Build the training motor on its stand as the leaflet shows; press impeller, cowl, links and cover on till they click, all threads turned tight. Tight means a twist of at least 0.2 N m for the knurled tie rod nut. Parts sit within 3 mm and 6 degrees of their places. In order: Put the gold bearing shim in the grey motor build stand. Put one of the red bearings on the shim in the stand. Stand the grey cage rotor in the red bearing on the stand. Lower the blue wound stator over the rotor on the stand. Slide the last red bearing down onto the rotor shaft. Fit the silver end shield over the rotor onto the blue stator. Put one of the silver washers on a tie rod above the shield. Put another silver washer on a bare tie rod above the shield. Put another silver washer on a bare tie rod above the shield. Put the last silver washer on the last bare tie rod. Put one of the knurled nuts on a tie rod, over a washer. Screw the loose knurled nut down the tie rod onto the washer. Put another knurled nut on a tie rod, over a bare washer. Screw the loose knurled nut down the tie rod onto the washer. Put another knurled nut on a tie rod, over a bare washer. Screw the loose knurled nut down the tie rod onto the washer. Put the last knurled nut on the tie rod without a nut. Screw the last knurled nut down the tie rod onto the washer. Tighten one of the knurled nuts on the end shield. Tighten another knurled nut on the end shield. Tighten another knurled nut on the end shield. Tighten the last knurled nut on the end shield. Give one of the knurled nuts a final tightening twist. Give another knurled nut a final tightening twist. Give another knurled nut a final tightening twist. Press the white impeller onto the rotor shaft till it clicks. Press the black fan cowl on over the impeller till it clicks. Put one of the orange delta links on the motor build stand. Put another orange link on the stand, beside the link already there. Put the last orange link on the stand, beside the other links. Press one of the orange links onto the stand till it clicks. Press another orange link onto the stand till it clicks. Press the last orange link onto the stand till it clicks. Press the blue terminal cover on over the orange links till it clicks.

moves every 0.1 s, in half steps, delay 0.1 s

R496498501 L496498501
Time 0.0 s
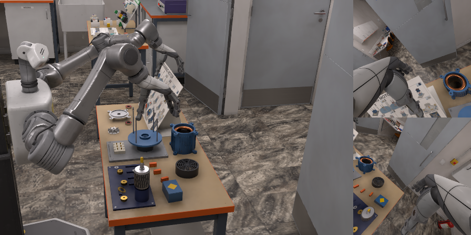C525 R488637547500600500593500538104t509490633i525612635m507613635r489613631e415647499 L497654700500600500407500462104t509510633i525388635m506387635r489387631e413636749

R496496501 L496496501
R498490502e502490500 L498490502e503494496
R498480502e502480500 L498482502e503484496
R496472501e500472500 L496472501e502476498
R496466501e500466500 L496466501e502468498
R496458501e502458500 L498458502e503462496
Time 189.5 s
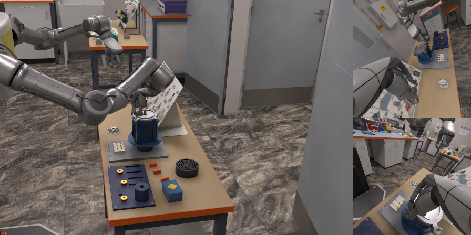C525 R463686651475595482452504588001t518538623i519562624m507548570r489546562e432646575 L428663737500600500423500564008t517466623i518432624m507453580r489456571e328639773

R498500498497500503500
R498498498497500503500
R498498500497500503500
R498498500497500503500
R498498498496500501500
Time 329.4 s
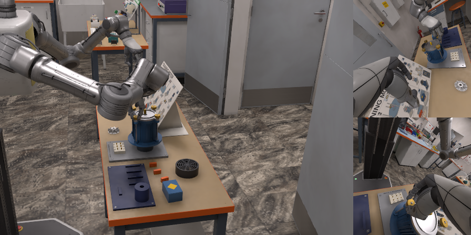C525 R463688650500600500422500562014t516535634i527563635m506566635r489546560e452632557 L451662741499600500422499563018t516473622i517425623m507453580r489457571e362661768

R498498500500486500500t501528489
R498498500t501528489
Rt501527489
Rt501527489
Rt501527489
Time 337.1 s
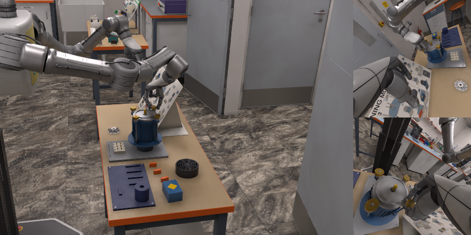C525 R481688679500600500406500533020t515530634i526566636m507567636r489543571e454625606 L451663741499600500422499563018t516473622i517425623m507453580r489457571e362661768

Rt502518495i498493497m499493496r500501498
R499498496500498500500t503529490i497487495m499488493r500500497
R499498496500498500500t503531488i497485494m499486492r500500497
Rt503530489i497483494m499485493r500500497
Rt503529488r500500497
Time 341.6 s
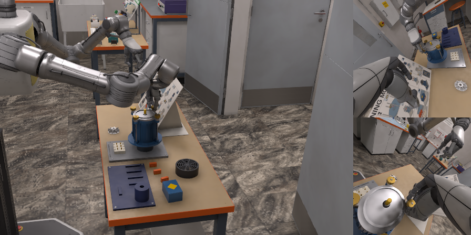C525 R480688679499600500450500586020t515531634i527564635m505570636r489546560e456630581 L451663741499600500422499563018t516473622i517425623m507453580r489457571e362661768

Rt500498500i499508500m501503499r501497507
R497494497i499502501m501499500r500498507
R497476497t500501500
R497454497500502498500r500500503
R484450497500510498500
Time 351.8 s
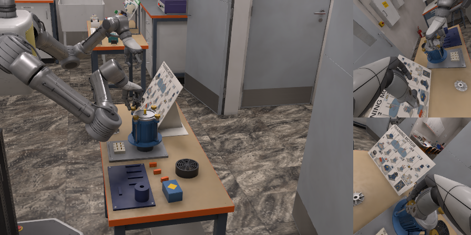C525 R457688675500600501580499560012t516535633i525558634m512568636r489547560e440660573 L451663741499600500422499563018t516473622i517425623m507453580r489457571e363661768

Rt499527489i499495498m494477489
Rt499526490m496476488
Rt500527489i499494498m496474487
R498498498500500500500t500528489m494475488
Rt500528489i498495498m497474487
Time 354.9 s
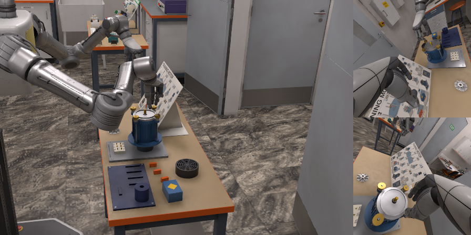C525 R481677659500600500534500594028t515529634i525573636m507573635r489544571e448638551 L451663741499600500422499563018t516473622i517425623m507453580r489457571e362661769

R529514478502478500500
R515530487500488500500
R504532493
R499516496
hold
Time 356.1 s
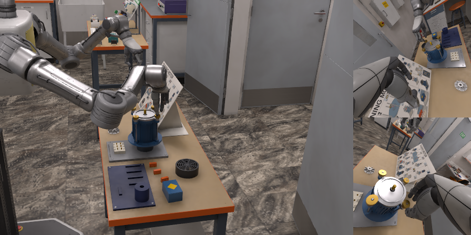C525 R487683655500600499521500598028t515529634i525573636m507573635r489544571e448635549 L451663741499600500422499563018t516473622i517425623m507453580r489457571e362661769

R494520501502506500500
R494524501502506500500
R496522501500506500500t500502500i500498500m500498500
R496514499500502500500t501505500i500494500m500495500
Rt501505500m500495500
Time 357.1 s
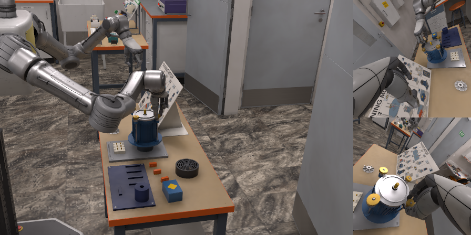C525 R486688656500600500522500598018t516533634i526565636m507567636r489544571e447639550 L451663741499600500422499563018t516473622i517425623m507453580r489457571e362661769

R498496498500500500500t503527489i498488495m500488494r500500497
R498496498500524500500t503530488i497486495m500487494r500500497
R498496500500548500500t504533486i497484494m500485493r500500497
R498496500500566500500t504536483i496482492m499483491r500500497
R498498500500578498500t504536483m499484492r500501497
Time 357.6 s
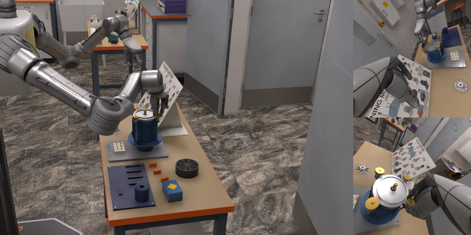C525 R486688655500600500537500593014t516535634i527565635m506566635r489544566e445642550 L451663741499600500422499563018t516473622i517425623m507453580r489457571e362661769

R498498500500582498500t504535483r500501497
R500496500500582498500t504535484
R500496500500578500500t504535484r500501498e489540559
R500496498498570500500t503527489i497486495m501488495
R501496496498544498500t501510497i499496499m500496498r500500501
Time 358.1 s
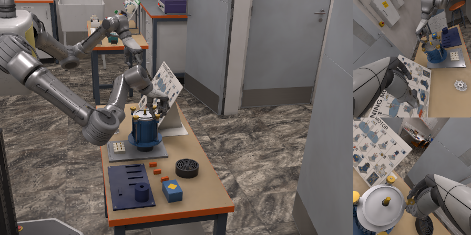C525 R486688656500600501589500545014t516536634i526565635m505566634r489545561e440657559 L451662741499600500422499563018t516473622i517425623m507453580r489457571e362661769

R501496496498520498500t500501500i500501500m500499500
R501498496498508500500t500500499m499500500
R501498494500506500500t500501499i499502500m500500499
R498498498500504500500t500501499m500501499
R498498498500498500500t500500499i500503500m500503500
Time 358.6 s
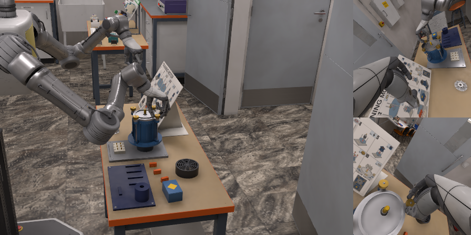C525 R486688656500600501597500525019t516532634i527567635m505567635r489545562e439659565 L451663741499600500422499563018t516473622i517425623m507453580r489457571e362661768

R498498498500468500500t499497500i500505500m500505501r500499502
R498498498500434500500t499496500m501504501r500499505
R499498496500412500500r500499506e520446435
R499498496500404500500t500499500m501501500r500499506
R499496496502406500500
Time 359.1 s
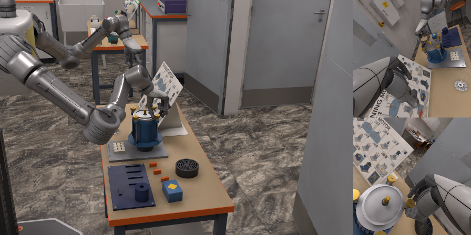C525 R486688656500600499579500562028t515528634i526573635m506572635r489544567e441653556 L451663741499600500422499563018t516473622i517425623m507453580r489457571e362661768

R498496498504412501500i499499500m501499500r500500502
R498496500504438501500t501504500i499495500m501496500r500500501
R498494500502466500500m500496500
R498496498502484500500i500495500m500495500
R499498496502492502500t500503500i500495500m500495500
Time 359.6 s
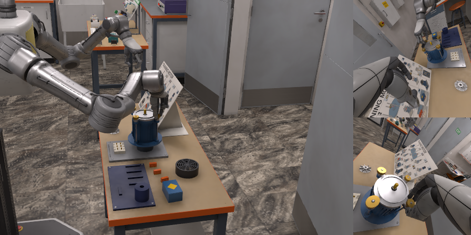C525 R486688656501600500526500597022t515531634i525569635m507569635r489543571e447638549 L451663741499600500422499563018t516473622i517425623m507453580r489457571e362661769

R498498498500496502500t500498500i500498500m500495500
R498500498500496500500t500505499i499497499m500497499
Rt502521493i498490496m499491495r500501497
R497498495500498500500t504534486i498484493m499485492r500500497
R497498497500498500500t504535485i498482493m499484492r500500497
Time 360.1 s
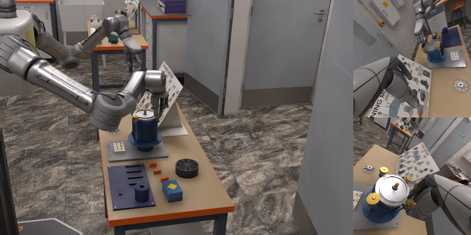C525 R486688656500600501521499598017t516533633i525566635m507566635r489543570e448637550 L451663741499600500422499563018t516473622i517425623m507453580r489457571e362661769

Rt503528490i498485495m499486494r500500497
Rt502523492i497488496m499488495r500500497
Rt502524491m500488495r500500497
R498498498500502500500t502524491r500501497
R498498498500520500500t502524491r500501497
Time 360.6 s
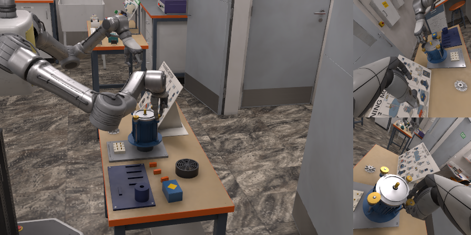C525 R486688656500600501520500598014t516535633i526565635m506565635r489544565e448637550 L451663741499600500422499563018t516473622i517425623m507453580r489457571e362661769

R498498498500538500500t502524491r500501497
R498498498500546500500t502524491
R498498498500550498500t502528489i497486494m499486493r500501498
R498498498500550498500t503531487i496484494m499484492
R498498500500550500500t503535484i496482493m499482491r500502499
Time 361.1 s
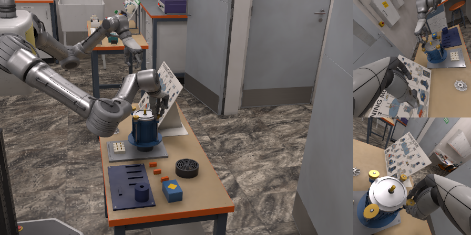C525 R486688656500600501550500587015t516534633i527565635m507566635r489545561e444644550 L451662741499600500422499563018t516473622i517425623m507453580r489457571e362661769

R500498498500550500500t504535484
R503498495498550498500t503534484i496485494m499480490
R503498495498550500500t503534484i496487494
R504498493498550500500t503534484
R502498492498548500500t504535484e496520538
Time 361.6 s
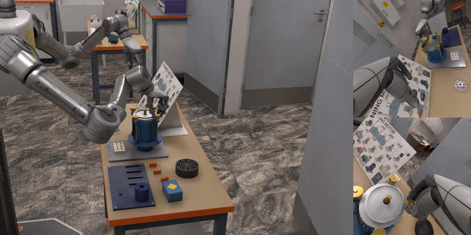C525 R485688656500600501583500556014t516535633i526562634m510567635r489547560e441654556 L451663742499600500422499563018t516473622i517425623m507453580r489457571e362661769

R502498492498546500500t504535484i497488495e498516538
R502498492498530500500t504535484m495478489e500510527
Rt504534484i498490496m495477488e502502511
Rt503532485m495476488
Rt503532485
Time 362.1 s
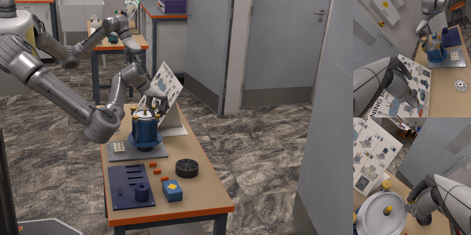C525 R485688657500600501596500529011t516537633i525559633m512568636r489547560e440658564 L451663742499600500422499563018t516473622i517425623m507453580r489457571e362661769

R499498496500500500500t504532485i498492497
Rt504532485m493476488
Rt504532485i498494497m493476487
Rt504531485
R500498490t504531486
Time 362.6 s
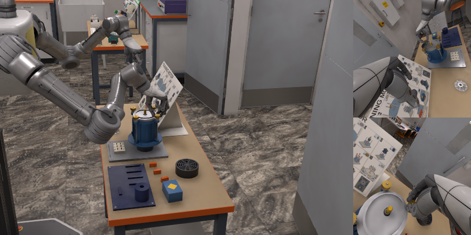C525 R485688658500600501596499529009t517538633i525558633m510568636r489547560e440658564 L451663741499600500422499563018t516473622i517425623m507453580r489457571e363661768

R499498496500500500500t504531486i499495498m495475487
Rt504530486
Rt503530486
Rt503529486i500498499m498474486
Rt503529486
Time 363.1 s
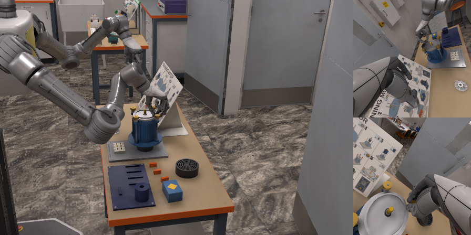C525 R485688658501600502596499529007t517539632i524556632m507569636r489547560e440659565 L451663741499600500422499563018t516473622i517425623m507453580r489457571e362661768

Rt501517494i500499500m499485494
Rt500501500i499500500m499498500
Rt500499500i500501500m499500500
Ri500501500m500500499
R499500494t500500499i500501500m500500499
Rt500499500i500501500m500500499
Rt499496500i500505500m500504500
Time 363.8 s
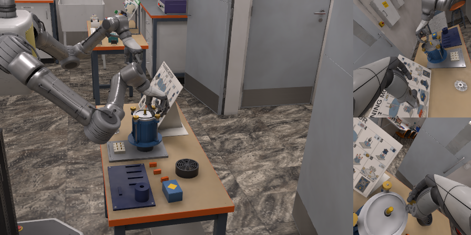C525 R485688658501600502596499528011t517537632i524557632m507571636r489547560e440658565 L451663741499600500422499563018t516473622i517425623m507453580r489457571e362661768

Rt499492501i500512502m500505500r500498505
Rt498491501i501515502m500503499r500497507
Rt499494501i501511502m500499499r500497507
R499494494t499495501i501504501r500499506
R506486483498500500500t499496501i500500501m500498500
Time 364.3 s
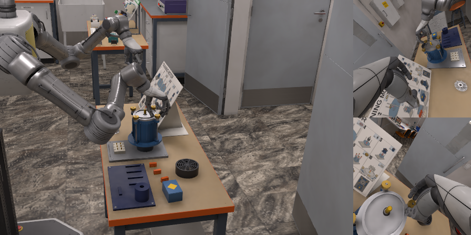C525 R485688657500600501596499528028t515529633i525573634m507575635r489544567e440658565 L451663741499600500422499563018t516473622i517425623m507453580r489457571e362661768

R509484477496484499500t500499501r500500503
R505490485498450500500t500502500
R500496492500422502500
R497498495500412500500
R498498498502408500500
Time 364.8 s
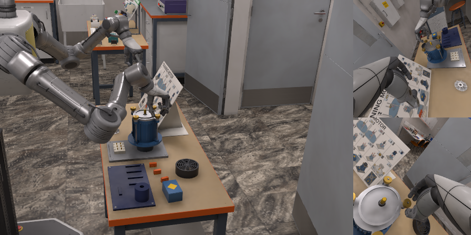C525 R487686654500600499582500558029t515528634i525573635m507573635r489543571e442652555 L451663741499600500422499563018t516473622i517425623m507453580r489457571e362661769

R498498498502406502500
R498496498502424500500
R498496500504460501500
R498496500
hold
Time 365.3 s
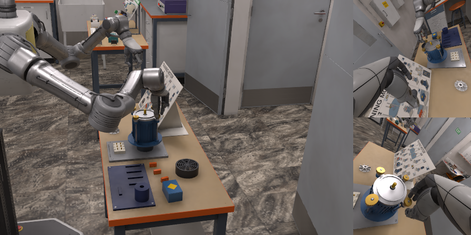C525 R487686654501600500526500596029t515528634i525573636m507573635r489543571e447638548 L451663741499600500422499563018t516473622i517425623m507453580r489457571e362661769

hold
hold
R495506503
R492512507
R495512505
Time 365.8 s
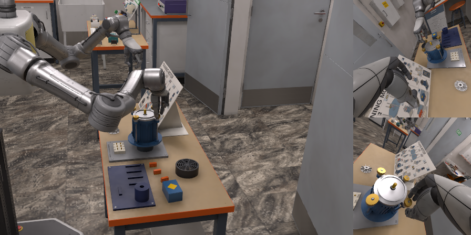C525 R487686655500600500526500597029t515528634i525573635m507573635r489543571e447638549 L451663741499600500422499563018t516473622i517425623m507453580r489457571e362661769

R498506502500498500500t500501500i500498500m500499500
R498502500t501504500i500495500m500495500
R498500498500498500500i500495500
R498498498500496500500t501504500i500495500m500495500
R498498498500496500500t501503500i500495500m500495500
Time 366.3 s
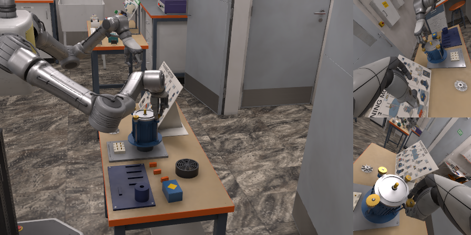C525 R486688656500600500525500597022t515531634i525569636m507569635r489543571e447639550 L451663741499600500422499563018t516473622i517425623m507453580r489457571e362661769

R497498497500496500500t500499500i500499500m500495500
R497498497500496500500t500506498i500496498m500497498
R497498497500496500500t502521493i498489496m499491495r500500497
Rt504533486i497483493m499485492
R498498498500498500500t503527490i498487496m500488495r500500497
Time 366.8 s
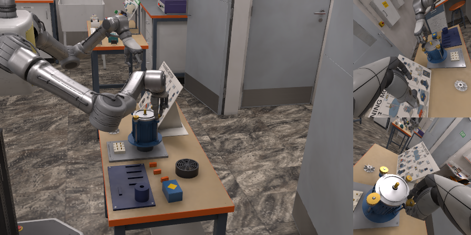C525 R486689656500600500521500598016t516533634i526566635m506566635r489544571e447638550 L451663741499600500422499563018t516473622i517425623m507453580r489457571e362661769

Rt502524491m500489495r500500497
Rt502524491r500500497
Rt502527490i497486495m499487495r500500497
R498498498500504500500t503532486i497483493m499485493r500501497
R498496498500520500500t503534485i497482493m500484492r500501497
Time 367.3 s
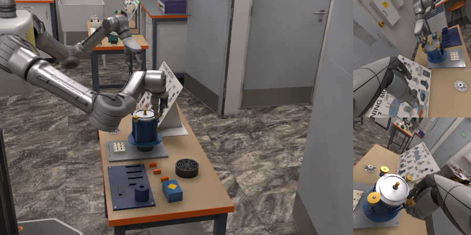C525 R486689656500600500520500598015t516535633i526566635m506565635r489544565e447638550 L451663741499600500422499563018t516473622i517425623m507453580r489457571e362661769

R498498498500538500500t504535484i497481492m500483492r500501497
R498498500500546498500t504535484
R496496499500548498500t504535484m499484492r500501498
R496498499500548500500t504535484i494482493
R498498500500546500500t504535484r499502499
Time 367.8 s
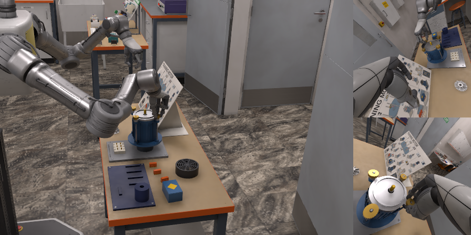C525 R486688655500600500550500587013t516535633i528564635m506565635r489545561e444645550 L451662741499600500422499563018t516473622i517425623m507453580r489457571e362661769

R498498498500538500500t504536484m499482491e494520517
R501498496498526498500t504536484
R503498495498518498500t504535484i497484493
R504498493500516500500t504535484
R504498493500516500500t504535484i497485494
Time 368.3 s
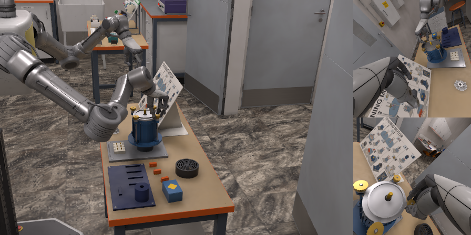C525 R485688656500600500573500568013t516535634i525562635m506567635r488547560e442650554 L451663742500600500422499563018t516473622i517425623m507453580r489457571e362661769

R504498493498518500500t503535484m500480490
R504498493498518500500t503535484
R498498498500496500500t503535484
Rt503535484
Rt503535484i498486494
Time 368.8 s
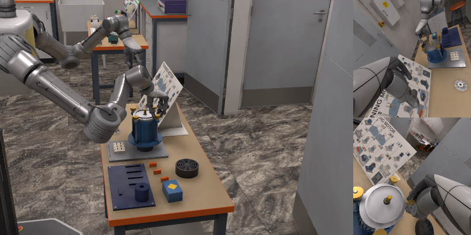C525 R485688657500600500579500561013t516535634i525562635m507567635r488547560e442652555 L451663742499600500422499563018t516473622i517425623m507453580r489457571e362661768

Rt503535484
Rt503535484
Rt502524491i498491496m499486494
Rt500506499i499498500m500497499
Rt500499500i500501500m501500500
Rm500501500
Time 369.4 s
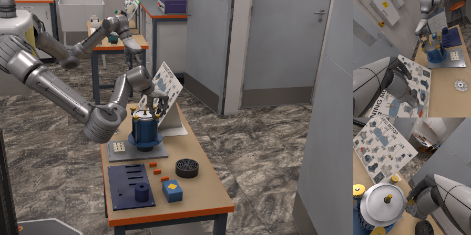C525 R485688657500600500578500563014t516534634i526562635m506567635r488547560e442652555 L451663741499600500422499563018t516473622i517425623m507453580r489457571e362661768

R499500496i500501500
Rt500500499m500501500
Rt500497500i499504500m500503500
Rt499495500i499508500m500506500r500498504
Ri499509500m500504500r501497507
Rt500498500i500505500m500501499r501497507
